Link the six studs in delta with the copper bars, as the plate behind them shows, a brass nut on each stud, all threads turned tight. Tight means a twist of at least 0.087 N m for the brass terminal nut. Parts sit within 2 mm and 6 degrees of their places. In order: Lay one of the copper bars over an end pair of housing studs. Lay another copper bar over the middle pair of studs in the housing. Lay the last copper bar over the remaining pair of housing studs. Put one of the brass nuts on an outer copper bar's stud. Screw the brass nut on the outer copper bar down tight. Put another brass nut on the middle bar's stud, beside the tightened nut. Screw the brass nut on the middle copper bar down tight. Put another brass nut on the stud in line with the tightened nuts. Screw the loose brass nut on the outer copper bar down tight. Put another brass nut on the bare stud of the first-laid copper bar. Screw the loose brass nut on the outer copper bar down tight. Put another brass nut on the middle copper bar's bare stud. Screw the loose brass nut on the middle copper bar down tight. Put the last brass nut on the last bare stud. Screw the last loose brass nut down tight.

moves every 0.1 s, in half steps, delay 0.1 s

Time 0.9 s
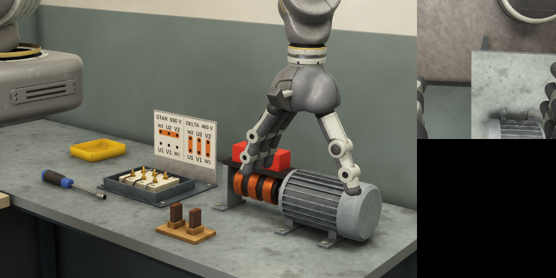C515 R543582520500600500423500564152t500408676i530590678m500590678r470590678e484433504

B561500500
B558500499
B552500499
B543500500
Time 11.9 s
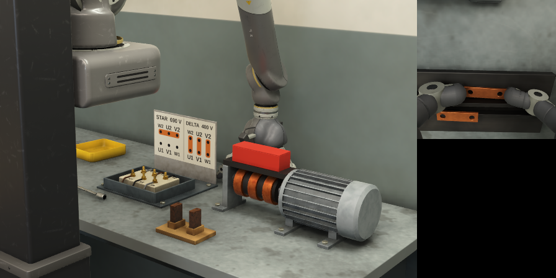C515 R537636662500600500425500566045t500464659i530619662m500531660r470619662e512485613

R500482500
R500480500i500494504r500494504
R500482500
hold
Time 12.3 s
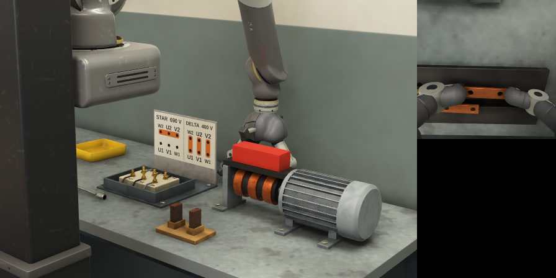C515 R537632662500600500425500566045t500464659i530610668m500532660r470610668e511482612

Ri500497502r500497502
hold
hold
R499472504
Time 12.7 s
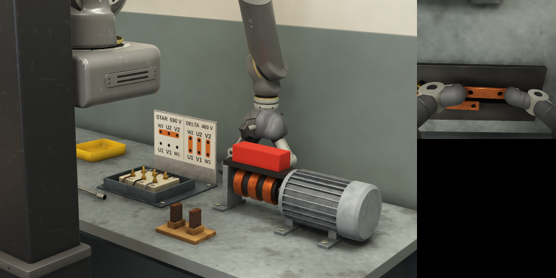C515 R538631662500600500425500566045t500464659i530606671m500532660r470606671e511481611

R496444513
R490422526
R481414536
R471412544
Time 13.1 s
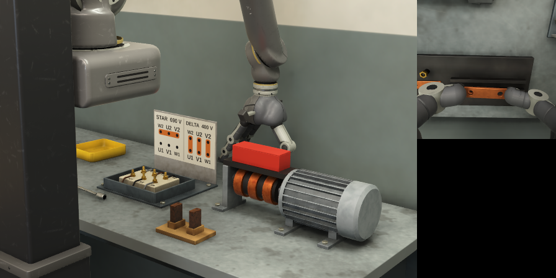C515 R536621665500600501425500566045t500464659i530606672m500532660r470606672e509474610

R463416544
R453420541
R445422534
R435426525499496499500
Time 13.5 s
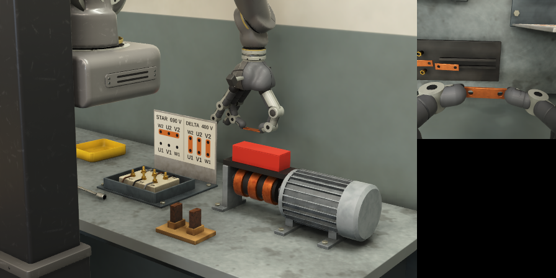C515 R527600675500600501425500566045t500464659i530606672m500532660r470606672e498460610

R424432515500488500500
R418444501499472501500
R416454489499456501500
R420470482500446500500
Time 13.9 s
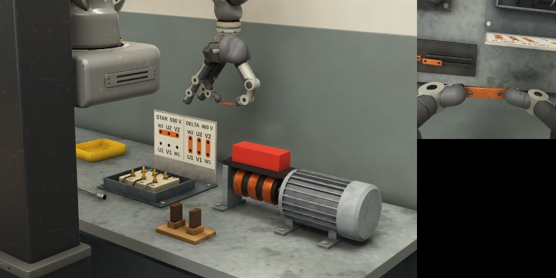C515 R512587678500600500418500557045t500464659i530606672m500532660r470606672e491451608

R426486474500442500500
R435502468499440501500
R443512465499440501500
R449520464501440501500
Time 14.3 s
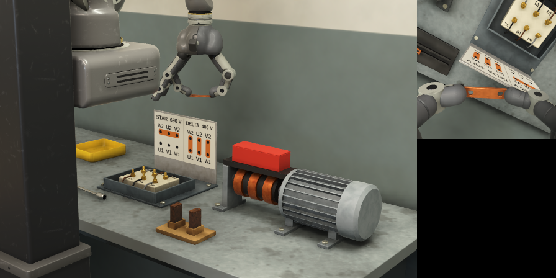C515 R495583673500600501401500516045t500464659i530606672m500532660r470606672e487444603

R453528463501440501500
R457536464499440501500
R461544465499440501500e502510510
R464554462499440501500e501516517
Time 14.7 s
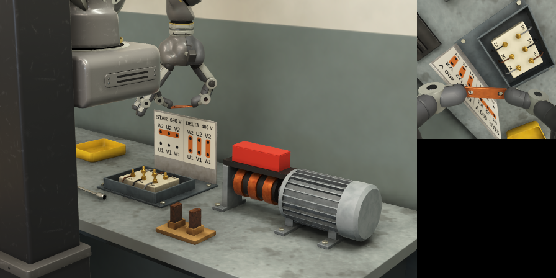C515 R484589665499600501405500469045t500464659i530606672m500532660r470606672e488443602

R465564461500442500500e507526522
R468578463501450501500e506538532
R474588466501458501500
R482588475500476500500
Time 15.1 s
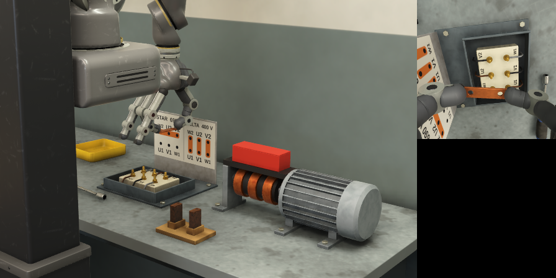C515 R476606656498600500430499428045t500464659i530606672m500532660r470606672e488452610

R489580482500492500500
R495564490
R498546496
R499522499
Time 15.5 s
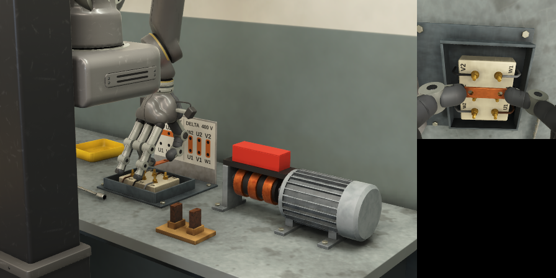C515 R474622653498600500436499423045t500464659i530605672m500532660r470606672e486461617

hold
R500498500
hold
R500500500
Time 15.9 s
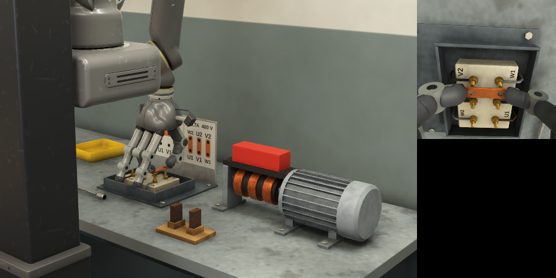C515 R473624653498600500436499423045t500464659i530605672m500532660r470606672e485463619

R501504499500498500500
R503506497
R503508497
R501508496
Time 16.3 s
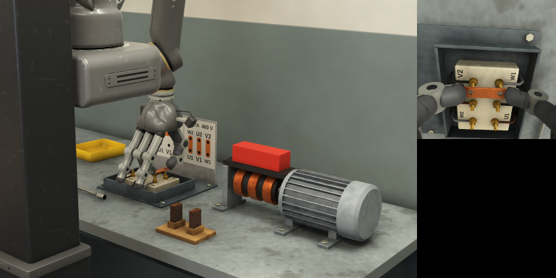C515 R474625652498600500437499423045t500464659i530605672m500532660r470606672e486463619

R500508497
R500506500
R500504500
R500504500
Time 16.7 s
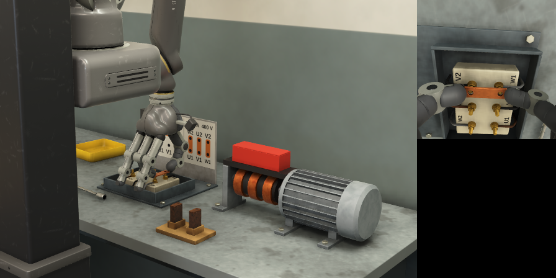C515 R474627652498600500437499423045t500464659i530605672m500532660r470606672e485465620

R500504500
hold
R501502501
hold
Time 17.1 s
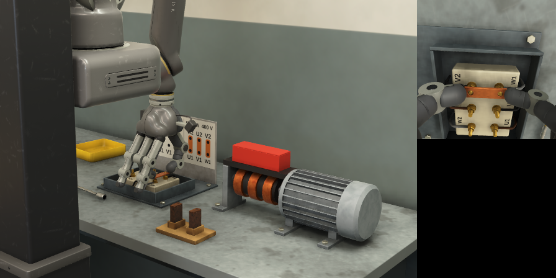C515 R474628652498600500437499423045t500464659i530605672m500532660r470606672e485465621

R500500500
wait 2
R500502500
R500506500
R500506500
R500506500m500497499
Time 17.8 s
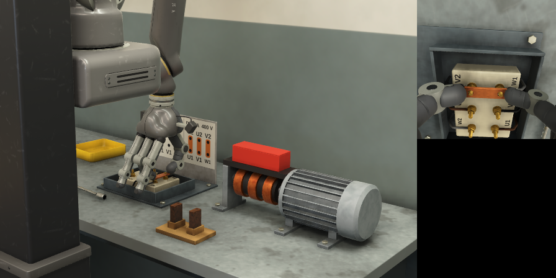C515 R474629652498600500437499423045t500464659i530605672m500532660r470606672e485466621

Rt500501500m500499500
Rt500499501m500501500
Rt500498503m500502500
Rt500497505m500504501
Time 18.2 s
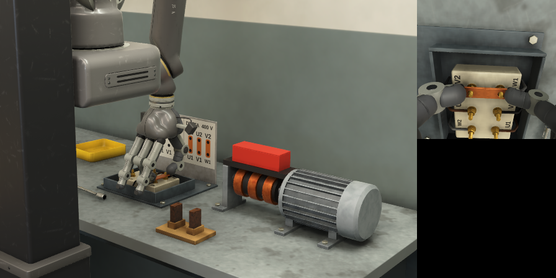C515 R474629652498600500437499423047t500463659i530605672m500533660r470606672e485467621

hold
Rt500498503m500502501
Rt500500501m500501501
Rt500501499i500505496m500502504r500505496
Rt500500499i500507495m500502503r500507495
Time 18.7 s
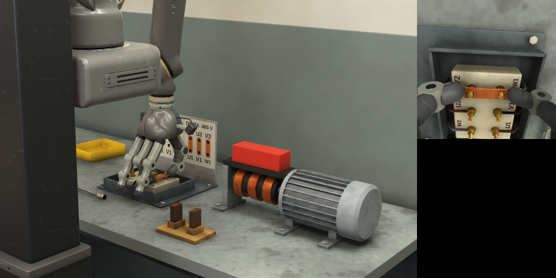C515 R474629652498600500437499423052t500461664i530606672m500536662r470606671e485467621

Rt500500498
Ri500506496r500506496
Rt500500499i500508494r500508494
Ri500509493r500509493
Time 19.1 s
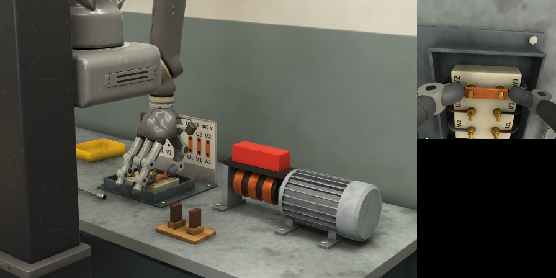C515 R474629652498600500437499423054t500461662i530614666m500538664r470614666e485467621

Ri500508493r500508493
R501494499t500502497i500507494m500495496r500507494
R501470499t500512496m500488496
R504440501m500488497
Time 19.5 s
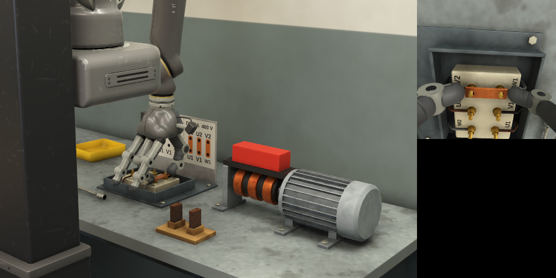C515 R474627652498600500437499423045t500464660i530624657m500532661r470624657e485464620

R514416502m500490499
R527404503
R543404506t500505500m500495500
R559410510497502500500m500495500
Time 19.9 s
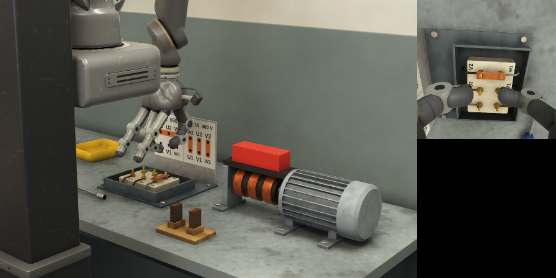C515 R480606653499600501437500422026t500473658i530625657m500523660r470625657e492450607

R573422512
R586436515500504500500t500503500
R596452516500504500500t500503500
R601468516500504500500t500500499i500500501m500497499r500499501
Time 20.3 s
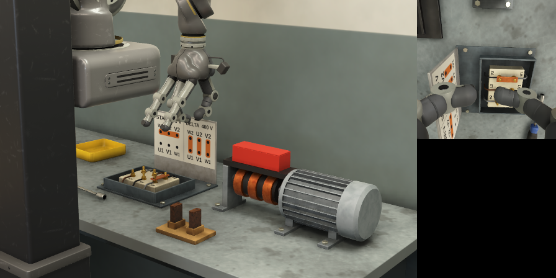C515 R495593655499600500435500424019t500477658i530625657m500519660r470625657e498445596

R607482518500504500500t500503498i500495504m500492497r500495504e534514483
R607494518499504499500t500501499i500499501m500498499r500500501e535524491
R604510519500504497500t500502501i500501499m500503501r500501499e541534496
R606524517501504499500t500501501
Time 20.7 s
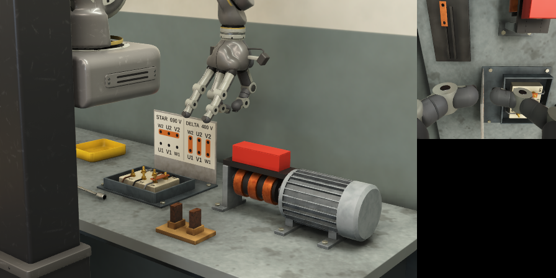C515 R519590659499600500433499426013t500478657i530620661m500515659r470622659e507448591

R600538515501504499500m500503501
R593552514i500503497
R577568513500502497500
R563582511i500503497
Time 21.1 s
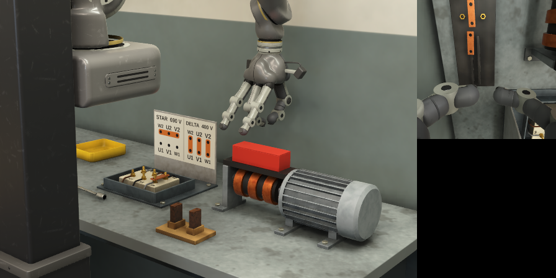C515 R540599661499600500431499427016t500479658i530622659m500518660r470624657e517461592

R544590508
R527588506
R511572502
R501552501
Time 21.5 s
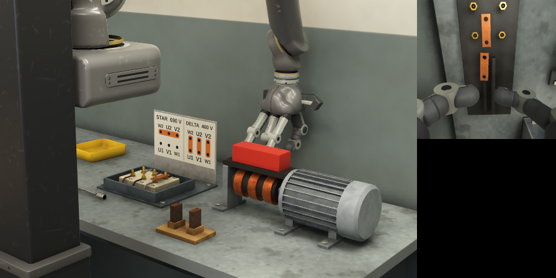C515 R549619663499600499431499427016t500479658i530622659m500518660r470624657e524478597

R499526501
hold
hold
hold
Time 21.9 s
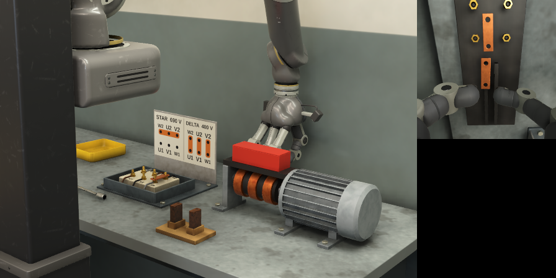C515 R550623663500600500431500427016t500479658i530622659m500518660r470624657e525484599

R500520500500498500500
R503538497500496500500
R503542497500496500500
R503536500
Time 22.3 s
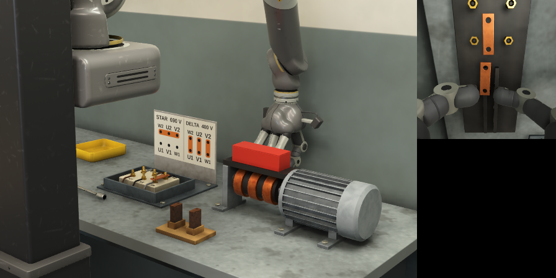C515 R550629662500600499433500426016t500479658i530622659m500518660r470624657e525487599

R500526500
R499516499
R503508500
R501506499
